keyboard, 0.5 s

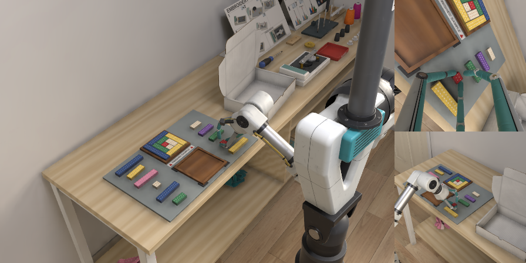R 39 1064 1257, -41 83 38, 29 -28 92, 24, tips 0 -18 199, 13 8 199, -18 11 199. Base. Camera 1094, -4 63 78, 100 6 0

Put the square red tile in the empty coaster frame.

> a37 r35 s48 q1 x3
